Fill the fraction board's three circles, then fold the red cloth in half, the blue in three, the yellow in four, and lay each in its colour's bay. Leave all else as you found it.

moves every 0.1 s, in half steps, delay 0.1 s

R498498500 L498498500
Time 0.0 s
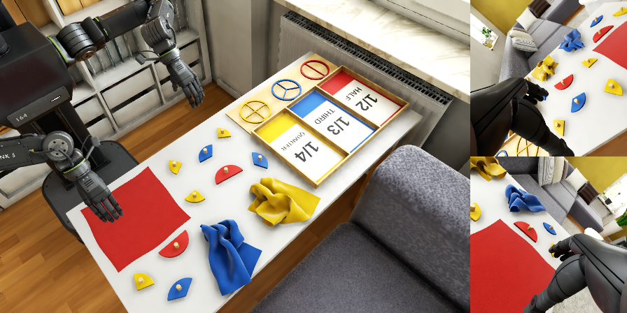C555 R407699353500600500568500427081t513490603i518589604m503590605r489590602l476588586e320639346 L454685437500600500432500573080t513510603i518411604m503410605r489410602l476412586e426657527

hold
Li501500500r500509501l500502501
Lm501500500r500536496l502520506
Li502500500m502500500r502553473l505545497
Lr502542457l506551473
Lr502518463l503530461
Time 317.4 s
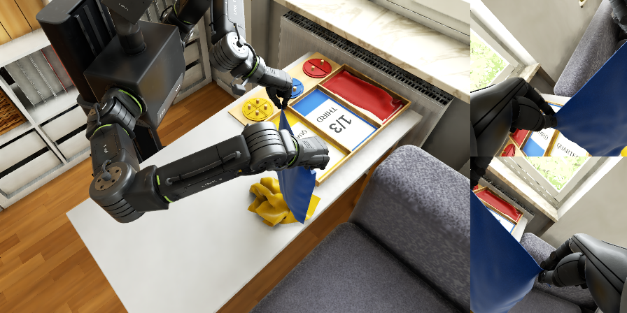C555 R540656356516598508587482546000t512534606i522540605m505540607r492536547l482535543e444641329 L527656400518598495402517490000t509466605i514458605m506462553r492464547l482465543e487604476

B516507579
B515507574
B514506568
B513506561
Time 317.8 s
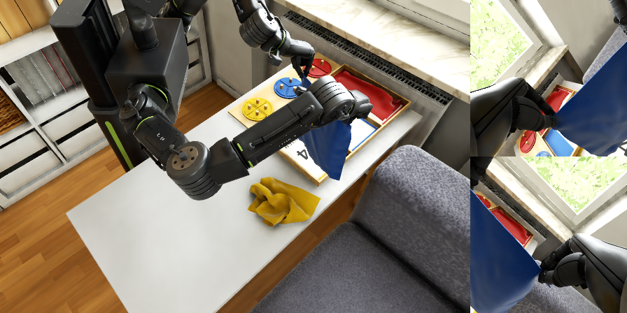C555 R566656388513598511574483565000t512534606i521540605m505540607r492536547l482535543e478641341 L543657429518598499407517468000t509466605i514458605m506462553r492464547l482465543e487604493

L498498502 B511505553
B509504544
B507503534
R496498499 B505502524
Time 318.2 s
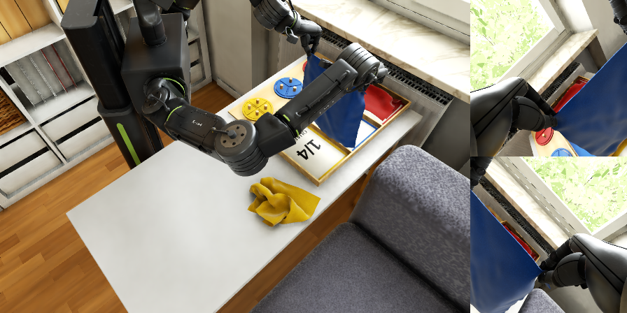C555 R579656414511598513563483575000t512534606i521540605m505540607r492536547l482535543e500641353 L550656451518598501413517454000t510466605i514458605m506462553r492464547l482465543e484604505

B503501514
hold
hold
hold
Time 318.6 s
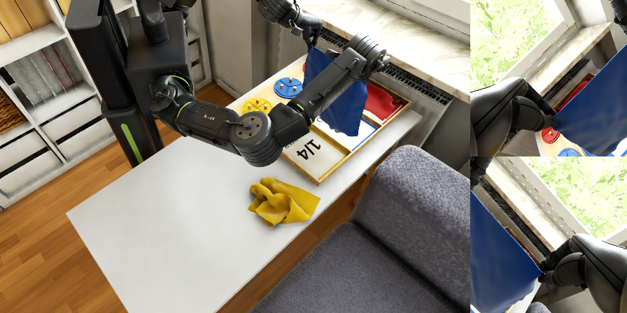C555 R582656422511598514560483578000t512534606i521540605m505540607r492536547l482535543e506641358 L552656458518598502415517450000t510466605i514458605m506462553r492464547l482465543e483604509

hold
hold
hold
hold
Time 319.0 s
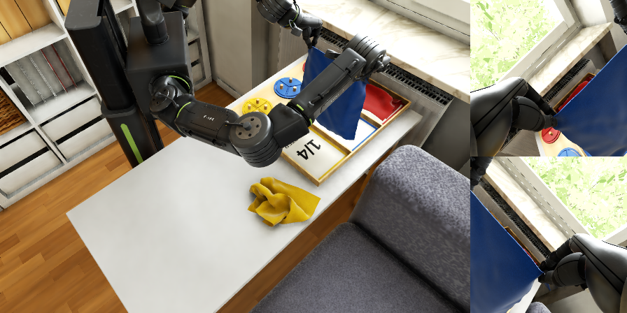C555 R582656422511598514560482578000t512534606i521540605m505540607r492536547l482535543e506641358 L551656457518598502415517450000t510466605i514458605m506462553r492464547l482465543e483604509

hold
R497502504 L497502504
R499506506498502502500 L499506506500500502500e497498495
R502514511 L501514508497500504500e497496495
